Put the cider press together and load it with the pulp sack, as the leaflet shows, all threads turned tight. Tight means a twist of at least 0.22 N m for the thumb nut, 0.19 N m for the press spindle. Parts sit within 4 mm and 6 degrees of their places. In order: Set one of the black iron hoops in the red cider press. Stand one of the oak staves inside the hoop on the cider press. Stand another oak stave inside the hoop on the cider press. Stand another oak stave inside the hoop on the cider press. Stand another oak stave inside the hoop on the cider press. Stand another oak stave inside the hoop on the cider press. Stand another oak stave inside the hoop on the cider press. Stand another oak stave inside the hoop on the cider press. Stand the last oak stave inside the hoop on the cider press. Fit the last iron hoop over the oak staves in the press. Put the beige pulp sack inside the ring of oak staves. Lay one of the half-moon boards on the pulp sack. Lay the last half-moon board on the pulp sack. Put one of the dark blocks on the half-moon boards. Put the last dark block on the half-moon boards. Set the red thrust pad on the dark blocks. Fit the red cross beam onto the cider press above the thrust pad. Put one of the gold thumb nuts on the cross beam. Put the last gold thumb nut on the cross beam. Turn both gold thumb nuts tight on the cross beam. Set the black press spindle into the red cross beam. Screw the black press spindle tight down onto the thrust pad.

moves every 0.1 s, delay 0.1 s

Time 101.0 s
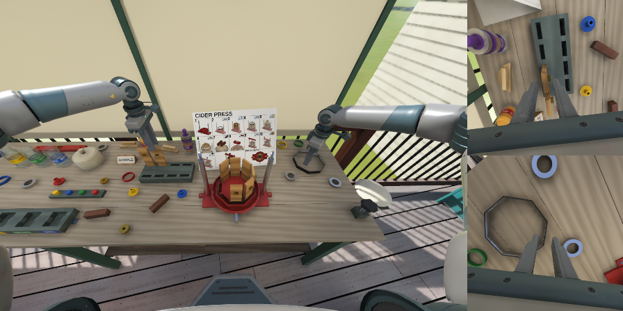C547 R589648382500600500435500424028e630547314 L404625386500600500501500400032e361544312 E499546

L500520499
L500512499
hold
hold
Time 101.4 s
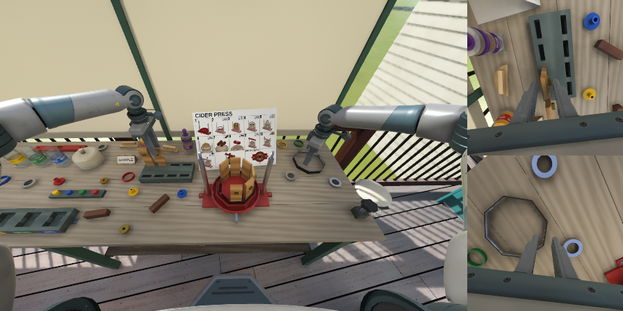C547 R589648382500600500435500424028e630547314 L404631386500600500500500400032e362548313 E499546

hold
hold
L500499499500500500468
hold
hold
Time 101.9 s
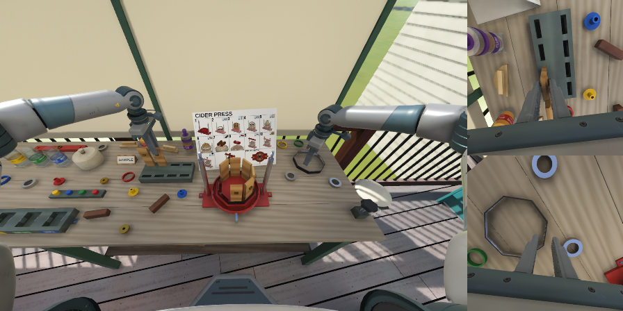C547 R589648382500600500435500424028e630547314 L404632386500600500500500400019e362548313 E499546

hold
L500494499
L500485499
L500467499
L500447499
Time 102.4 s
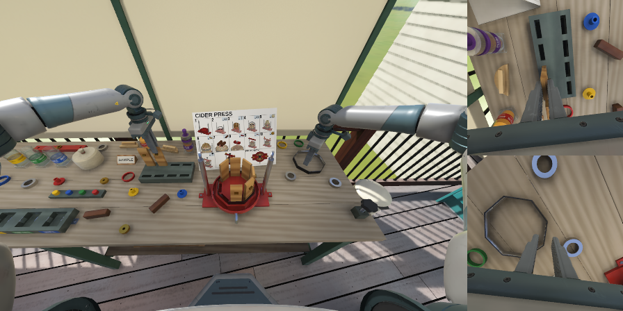C547 R589648382500600500435500424028e630547314 L404629386500600500500500400011e362548313 E499546

L507436492500502500500
L520438480500506500500e499469494
L535452465500511500500
L547470453500515500500
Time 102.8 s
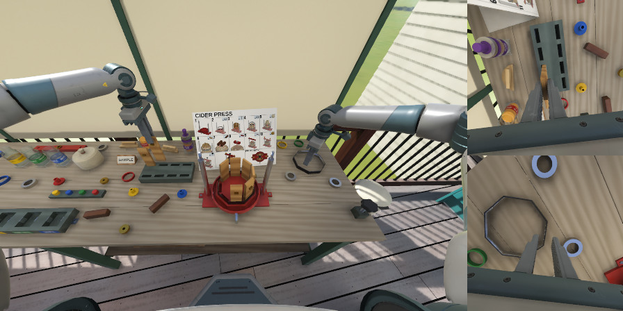C547 R589648382500600500435500424028e630547314 L406613384500600500498500400011e361540311 E499546

L554485445499517500500
L558493442499519500500
L560495441499520500500
L561496441499520499500
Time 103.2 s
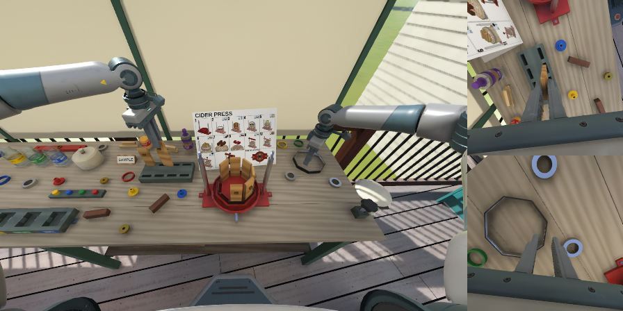C547 R589647382500600500435500424028e630547314 L424605366499600501478501402011e360534309 E499546

L561497440499520499500e518491515
L561497440499520499500
L561497440499520499500
L561497440499519499500
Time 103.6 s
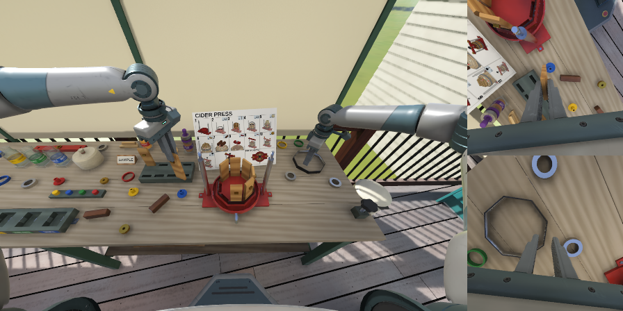C547 R589648382500600500435500424028e629547314 L443604348499600501457500410011e364532313 E499546

L561496440499519499500
L562496441499520500500e550489533
L564497455499518500500e559488535
L568498479499515500500e568491536
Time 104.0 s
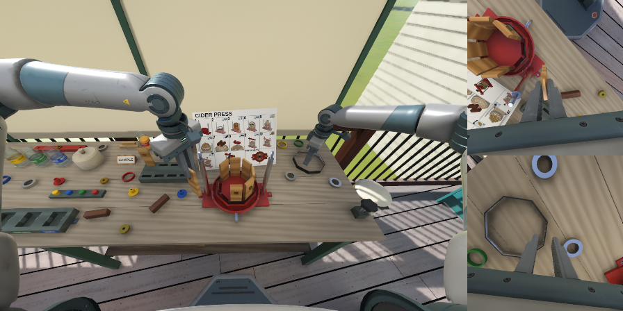C547 R589648382500600500435500424028e629547314 L462603329499600501439500421011e376528322 E499546

L565501504499510499500e564499532
L556507523e554507526
L539513526
L522518518
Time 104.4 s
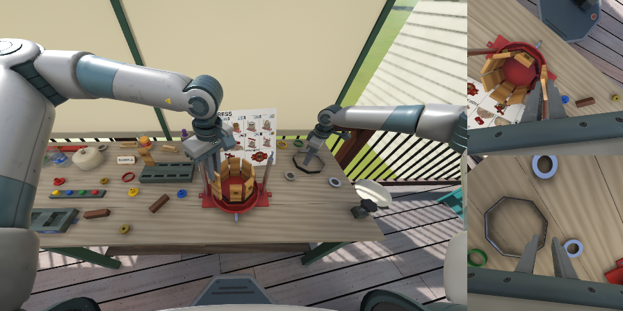C547 R589648382500600500435500424028e629547314 L480604329499600499431499428011e396526332 E499546

L509516508
L502510502
hold
hold
